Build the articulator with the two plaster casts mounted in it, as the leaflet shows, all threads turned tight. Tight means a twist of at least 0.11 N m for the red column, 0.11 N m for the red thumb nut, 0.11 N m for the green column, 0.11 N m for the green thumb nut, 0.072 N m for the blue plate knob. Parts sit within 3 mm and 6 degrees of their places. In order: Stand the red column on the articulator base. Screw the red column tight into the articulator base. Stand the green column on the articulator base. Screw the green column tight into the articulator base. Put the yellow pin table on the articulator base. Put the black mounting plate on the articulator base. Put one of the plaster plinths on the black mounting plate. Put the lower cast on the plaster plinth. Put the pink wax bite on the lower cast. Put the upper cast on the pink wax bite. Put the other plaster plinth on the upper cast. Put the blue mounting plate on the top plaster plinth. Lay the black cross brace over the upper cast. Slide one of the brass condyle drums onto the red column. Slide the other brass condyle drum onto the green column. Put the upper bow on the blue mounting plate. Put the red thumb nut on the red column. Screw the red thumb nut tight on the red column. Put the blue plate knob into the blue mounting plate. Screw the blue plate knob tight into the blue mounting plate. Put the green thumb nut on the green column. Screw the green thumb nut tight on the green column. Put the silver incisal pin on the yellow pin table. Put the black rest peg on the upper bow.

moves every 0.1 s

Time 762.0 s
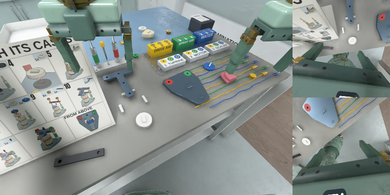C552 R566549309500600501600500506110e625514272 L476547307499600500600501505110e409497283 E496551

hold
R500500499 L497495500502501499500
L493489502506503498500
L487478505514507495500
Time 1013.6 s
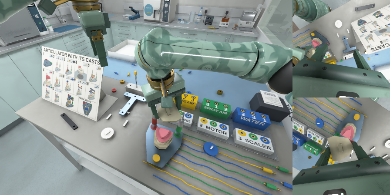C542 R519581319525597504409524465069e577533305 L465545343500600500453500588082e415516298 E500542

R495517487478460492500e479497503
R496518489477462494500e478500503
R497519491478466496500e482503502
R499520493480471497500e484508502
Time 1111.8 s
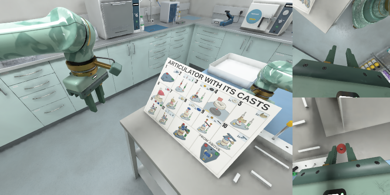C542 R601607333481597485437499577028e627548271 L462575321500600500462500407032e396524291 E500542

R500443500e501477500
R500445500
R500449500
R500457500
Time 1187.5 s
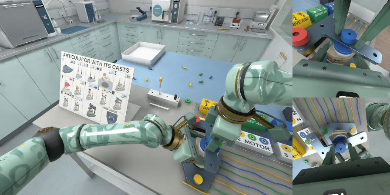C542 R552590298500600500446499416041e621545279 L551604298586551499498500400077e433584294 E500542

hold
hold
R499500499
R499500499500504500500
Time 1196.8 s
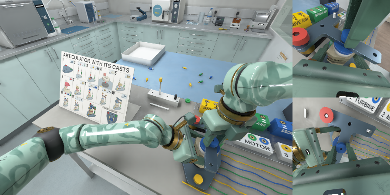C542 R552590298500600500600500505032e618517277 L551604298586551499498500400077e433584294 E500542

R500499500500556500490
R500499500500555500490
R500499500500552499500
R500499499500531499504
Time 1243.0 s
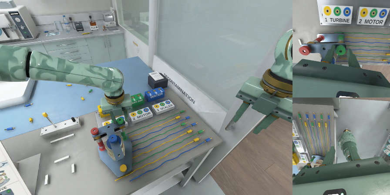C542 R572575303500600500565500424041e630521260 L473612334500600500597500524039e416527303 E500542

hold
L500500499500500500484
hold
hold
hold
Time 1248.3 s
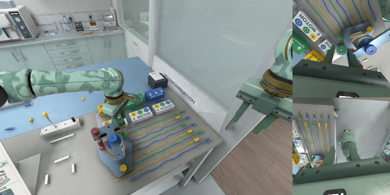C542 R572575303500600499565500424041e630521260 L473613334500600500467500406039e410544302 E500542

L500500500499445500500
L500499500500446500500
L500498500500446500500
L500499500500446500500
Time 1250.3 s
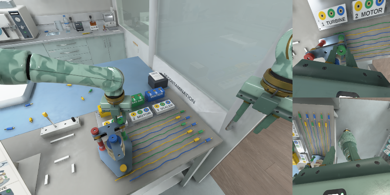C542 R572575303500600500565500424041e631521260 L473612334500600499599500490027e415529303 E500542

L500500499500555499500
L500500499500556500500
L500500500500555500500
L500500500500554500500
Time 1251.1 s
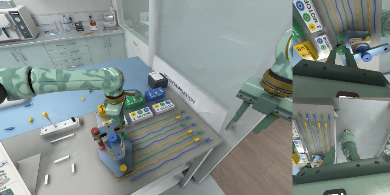C542 R572575303500600500565500424041e631521260 L473612334500600499478499403027e410542302 E500542

L499500500501555500500
L499500500500555499500
L500500500500556499500
L500500500501555500500
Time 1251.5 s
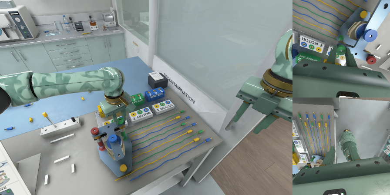C542 R572575303500600500565500424041e631521260 L473612334500600499412500452027e409547302 E500542

L500500500501556500500
L500501500501555499500
L500501500500555499500
L500501500500555500500
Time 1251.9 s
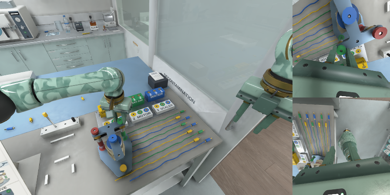C542 R572575303500600500565500424041e630521260 L473613334500600499405500533030e409553301 E500542

L500501499500556500500
L500500499500556499490
L500500499500556499490
L500500499500543499500
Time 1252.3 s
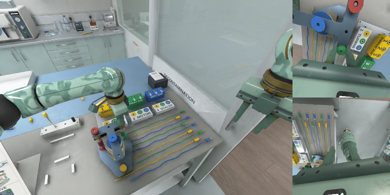C542 R572575303500600500565500424041e631521260 L473613334500600500459500591029e410558300 E500542

L500500499500522499500
L500500499500506500490
hold
hold
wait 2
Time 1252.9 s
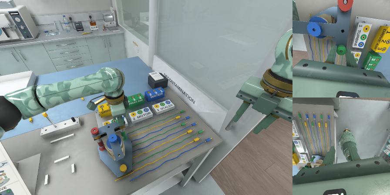C542 R572575303500600499565500424041e630521260 L473613334500600500469500595029e410559300 E500542

L500500499500508500500
L500500499500515500500
L500500499500517500500
L500500499500516500500
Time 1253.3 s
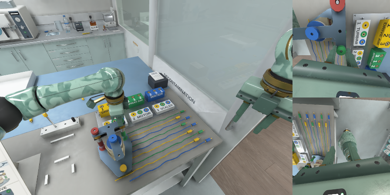C542 R572575303500600499565500424041e631521260 L473613334500600500485500599029e410560300 E500542

L500500499500511499500
hold
hold
L500500499499500500510
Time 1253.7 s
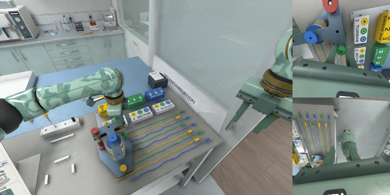C542 R572575303500600499565500424041e631521260 L473613334501600500495500600029e409561299 E500542

hold
hold
hold
L500500500500496500500
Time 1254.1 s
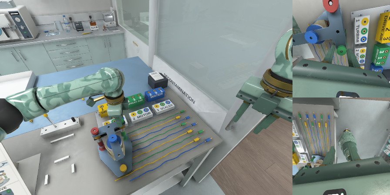C542 R572575303500600500565500424041e630521260 L473613334501600499495501600039e410561299 E500542

L500500500500477501500
L500499501500456501500
L501499501500447500500
L500499500500446500500
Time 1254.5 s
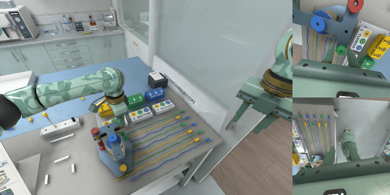C542 R572575303500600500565500424041e630521260 L473613335500600499442501582039e410557300 E500542

L499499500500446500500
L500499499500446501500
L500499499500447501500
L500499500500450500500
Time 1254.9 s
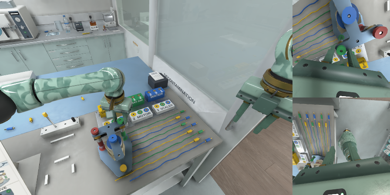C542 R572575303500600499565500424041e630521260 L473613334500600500401500514039e409552301 E500542

L500500500500468500500
L500500500500489500500
hold
hold
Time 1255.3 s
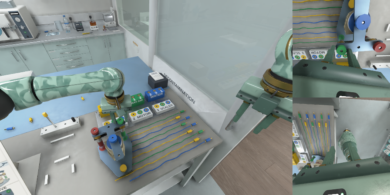C542 R572575303500600499565500424041e630521260 L473613335500600500401500485039e409551301 E500542

L500499499500501500484
hold
L500499499500500500500
hold
L500499499500503500492
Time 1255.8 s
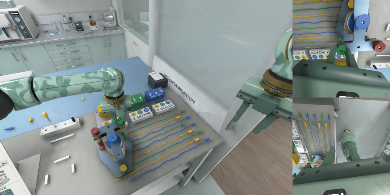C542 R572575303500600499565500424041e630521260 L473613334500600500401500485029e409551301 E500542

L500499499500520500500
L500499500500538500500
L500500500500546500500
L500500500500546499500
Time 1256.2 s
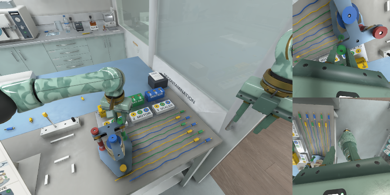C542 R572575303500600500565500424041e630521260 L473613335500600499405500532029e410554301 E500542

L500500499500547499500e499507498
L500500499501547499490
L500500499500547499500
L500500500500543499500
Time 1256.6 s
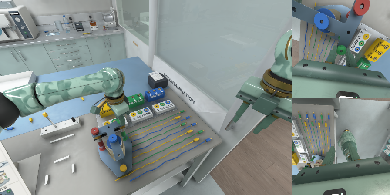C542 R572575303500600500565500424041e631521260 L473613334500600500449500586028e410557300 E500542

L500500500500527499500
L499500499500510500490
L499500500500502500490
hold
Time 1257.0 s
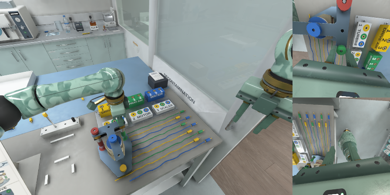C542 R572575303500600499565500424041e630521260 L473613335500600500471500596029e409559300 E500542

hold
hold
L499500500500501500510
hold
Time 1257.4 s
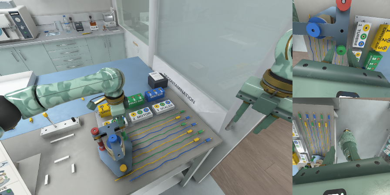C542 R572575303500600500565500424041e630521260 L473613335500600500472500596039e409559300 E500542

L500500499
hold
hold
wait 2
L499491500
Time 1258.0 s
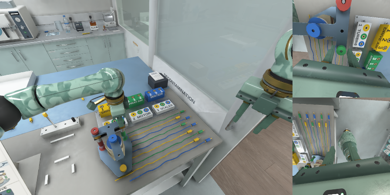C542 R572575303500600500565500424041e631521260 L473613334500600500472500596039e409559300 E500542

L493484501
L473488504
L453496507500499500497
L441500508499496500500
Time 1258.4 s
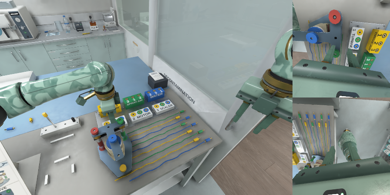C542 R572575303500600500565500424041e630521260 L462609336500600500471500596036e401556296 E500542

L437500509500491500500
L438500508500479500500
L439500508500466501500
L439500509500457501500
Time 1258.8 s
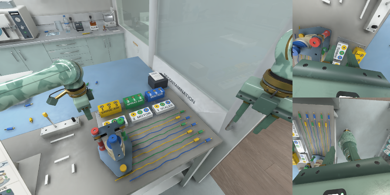C542 R572575303500600500565500424041e631521260 L434609340501600500443500582036e387555286 E500542

L439500509500453501500
L439500508499455501500
L439499508500458500500
L438499508500468500500
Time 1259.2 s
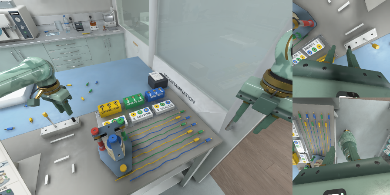C542 R572575303500600500565500424041e631521260 L407609344501600499404501527036e380552278 E500542

L439500508500481501500
L445501508500491501500
L453501507
L472503504
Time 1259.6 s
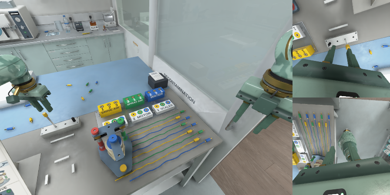C542 R572575303500600500565500424041e631521260 L383609348501600499400501507036e378552276 E500542

L488506501
L497505501
hold
hold
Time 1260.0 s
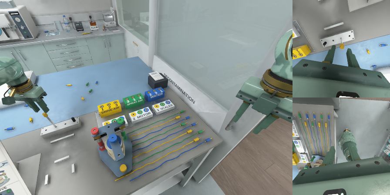C542 R572575303500600500565500424041e631521260 L379611349501600499400501508036e379553277 E500542

hold
hold
L499504499
L498509500501500501500
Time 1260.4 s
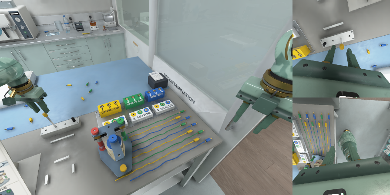C542 R572575303500600500565500424041e630521260 L379612349500600500400500509036e379553277 E500542

L499514500e500502500
L500516500
L500513500
L500509499
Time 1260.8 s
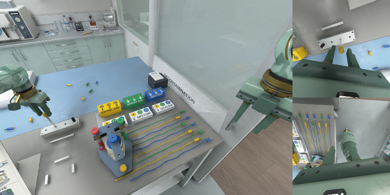C542 R572575303500600499565500424041e631521260 L379618349500600500400499509036e379555277 E500542

L500504499
hold
hold
L500499500500500500474
hold
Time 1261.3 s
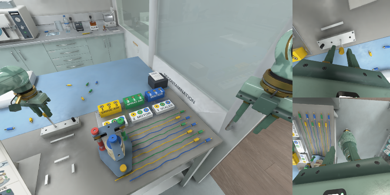C542 R572575303500600500565500424041e631521260 L379619349500600500400500509035e379555277 E500542

hold
hold
hold
L500500499500500500493
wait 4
L499500500
hold
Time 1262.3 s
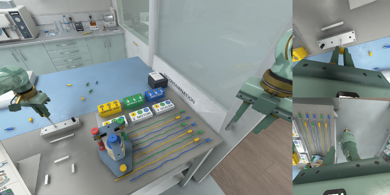C542 R572575303500600500565500424041e630521260 L379619349500600500400500509015e379555277 E500542

hold
L499492499
L500480499
L502463499500502501500
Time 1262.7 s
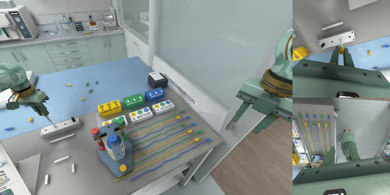C542 R572575303500600499565500424041e631521260 L379615348500600500400500509015e379554276 E500542

L508451496500504501500
L522452489500506500500
L536457483499509499500
L545466477499511500500
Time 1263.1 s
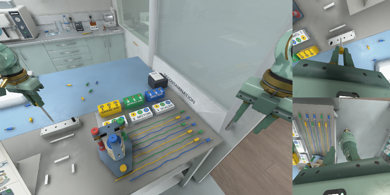C542 R572575303500600499565500424041e631521260 L388595344499600501402499518015e375546273 E500542

L550475475499511500500
L552480473499512499500
L554481473499513499500e501488502
L554482472499514499500
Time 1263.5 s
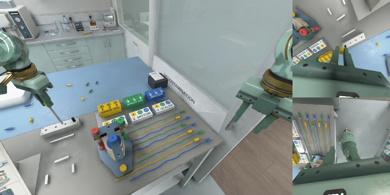C542 R572575303500600499565500424041e631521260 L410586333499600501406498535015e374542271 E500542

L554482473499514499500
L554482473499514500500
L554482473499515500500
L554482473498514499500
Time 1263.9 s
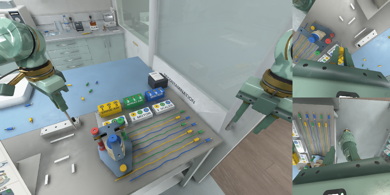C542 R572575303500600499565500424041e631521260 L433578321498600501416498555015e378537277 E500542

L554482472498514499500
L554483472499513500500
L554484472500512500500
L555488471499512499500
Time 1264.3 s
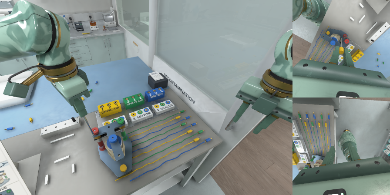C542 R572575303500600499565500424041e631521260 L456571309498600500428498570015e389529288 E500542

L554496472499511499500
L543512477499509499500
L528526485499507499500
L513526492
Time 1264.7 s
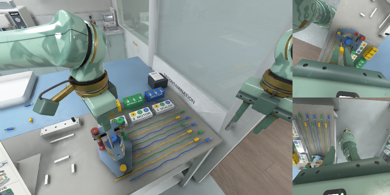C542 R572575303500600500565500424041e630521260 L473575300498600499439499579015e403529298 E500542

L503518497
L500509499
hold
hold
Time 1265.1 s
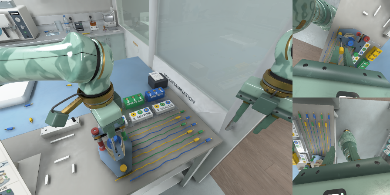C542 R572575303500600500565500424041e631521260 L475580299499600499439500579015e404533299 E500542

hold
hold
L500500499
hold
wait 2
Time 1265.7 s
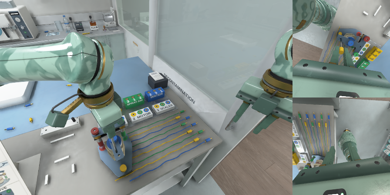C542 R572575303500600499565500424041e630521260 L475580299499600499439500579015e404533299 E500542

L503502498
L505506495501500500500
L504508496
L502508498
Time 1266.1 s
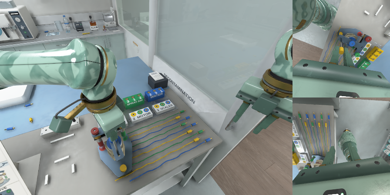C542 R572575303500600499565500424041e630521260 L476582298499600500439499579015e405534300 E500542

L501506499
L500503500
L500501500
L500500499
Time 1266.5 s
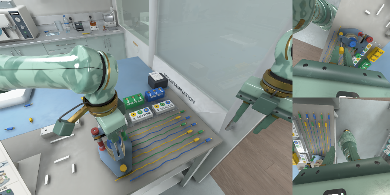C542 R572575303500600500565500424041e631521260 L476584298499600500439499579015e405536300 E500542

hold
hold
L500505500
L500511500
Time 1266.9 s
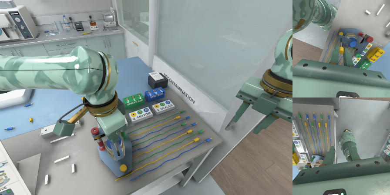C542 R572575303500600500565500424041e630521260 L476585298499600500439499579015e405537300 E500542

L500518499
L499523499
L499525500
L500525500
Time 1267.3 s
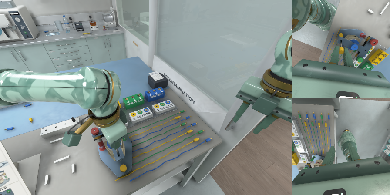C542 R572575303500600500565500424041e630521260 L476595298499600500439499580015e405544300 E500542

L500525500
L500525499
L500524499
L499523500501500501500
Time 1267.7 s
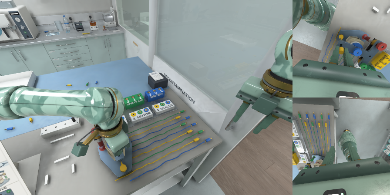C542 R572575303500600500565500424041e630521260 L476606298499600500439499579015e405553299 E500542

L499519500
L500513499
L500508499
L500505500
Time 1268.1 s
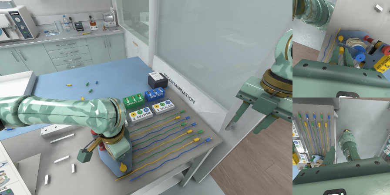C542 R572575303500600500565500424041e630521260 L476613298498600501439498580015e405558298 E500542

hold
hold
L500501500500500500515
hold
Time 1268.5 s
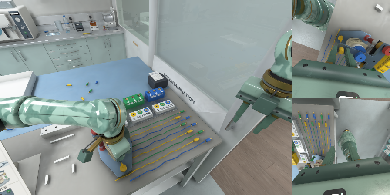C542 R572575303500600499565500424041e630521260 L476613298498600500440498580030e406558298 E500542

hold
hold
hold
hold
L500492500
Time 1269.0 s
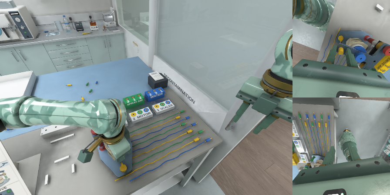C542 R572575303500600500565500424041e630521260 L476613298498600500440498580030e405559298 E500542

L498482501
L491470506
L482464513500500499504
L469476523
